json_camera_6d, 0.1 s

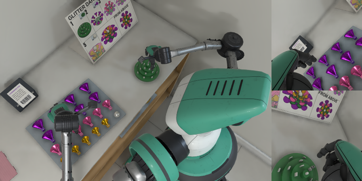R 72 -156 1238, -7 44 90, -26 -87 41, 53, tips 15 0 124, 15 93 125, 6 44 74, -10 40 66, -21 39 60. L -266 117 932, -2 50 86, 60 70 -39, 96, tips 15 12 123, 21 -106 124, 4 -106 125, -13 -107 122, -28 -104 102. Camera 1938, 8 -44 -89
{"right": {"position": [0.072, -0.156, 1.238], "rotation": [-0.962, 0.208, -0.179, -0.265, -0.874, 0.407], "gripper": 0.053, "thumb": [0.015, 0.000, 0.124], "index": [0.015, 0.093, 0.125], "middle": [0.006, 0.044, 0.074], "ring": [-0.010, 0.040, 0.066], "little": [-0.021, 0.039, 0.060]}, "left": {"position": [-0.266, 0.117, 0.932], "rotation": [0.803, -0.507, 0.314, 0.596, 0.699, -0.394], "gripper": 0.096, "thumb": [0.015, 0.012, 0.123], "index": [0.021, -0.106, 0.124], "middle": [0.004, -0.106, 0.125], "ring": [-0.013, -0.107, 0.122], "little": [-0.028, -0.104, 0.102]}}

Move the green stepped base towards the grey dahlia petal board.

{"right": {"position": [0.070, -0.150, 1.249], "rotation": [-0.962, 0.208, -0.179, -0.265, -0.874, 0.407], "gripper": 0.053, "thumb": [0.015, 0.000, 0.124], "index": [0.015, 0.093, 0.125], "middle": [0.006, 0.044, 0.074], "ring": [-0.010, 0.040, 0.066], "little": [-0.021, 0.039, 0.060]}, "left": {"position": [-0.266, 0.117, 0.932], "rotation": [0.803, -0.507, 0.314, 0.596, 0.699, -0.394], "gripper": 0.096, "thumb": [0.015, 0.012, 0.123], "index": [0.021, -0.106, 0.124], "middle": [0.004, -0.106, 0.125], "ring": [-0.013, -0.107, 0.122], "little": [-0.028, -0.104, 0.102]}}
